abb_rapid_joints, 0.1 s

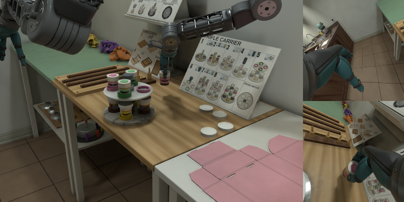R joints -22 29 -13 102 -18 -69 90, 347 -391 121, 0 0 -100, 52 -86 0, 40, tips 16 18 124, 24 73 125, 6 74 125, -10 40 58. L joints 28 15 -32 82 9 -66 31, 632 148 282, 0 0 -100, -100 0 0, 96, tips 15 12 123, 21 -106 124, 4 -106 125, -13 -107 122. Torso joints 768. Base. Camera -246 750 551, 46 -79 -40, -87 -50 -1
T_ROB_R: MoveAbsJ [-21.6,28.6,-12.9,101.9,-17.6,-68.8,89.5], vmax, fine, tool0;
T_ROB_R: g_MoveTo 40.0;
T_ROB_R: Set_thumb [15.6,18.2,124.3];
T_ROB_R: Set_index [23.9,72.9,125.4];
T_ROB_R: Set_middle [6.4,73.5,125.1];
T_ROB_R: Set_ring [-9.9,40.1,58.4];
T_ROB_L: MoveAbsJ [27.9,15.2,-32.1,81.6,8.6,-66.0,30.9], vmax, fine, tool0;
T_ROB_L: g_MoveTo 96.0;
T_ROB_L: Set_thumb [15.0,12.0,123.1];
T_ROB_L: Set_index [21.1,-105.6,124.2];
T_ROB_L: Set_middle [4.0,-106.2,125.3];
T_ROB_L: Set_ring [-12.6,-106.9,121.5];
Set_torso [767.6];
Set_base [0.0,0.0,0.0];

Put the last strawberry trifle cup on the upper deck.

T_ROB_R: MoveAbsJ [-22.6,27.4,-14.3,110.9,-19.1,-77.0,86.9], vmax, fine, tool0;
T_ROB_R: g_MoveTo 25.4;
T_ROB_R: Set_thumb [17.2,39.5,120.1];
T_ROB_R: Set_index [23.1,62.6,123.3];
T_ROB_R: Set_middle [6.3,63.2,122.1];
T_ROB_R: Set_ring [-9.9,40.6,57.8];
T_ROB_L: MoveAbsJ [28.0,15.2,-32.1,81.6,8.6,-66.1,30.9], vmax, fine, tool0;
Set_base [-0.1,0.0,0.0];
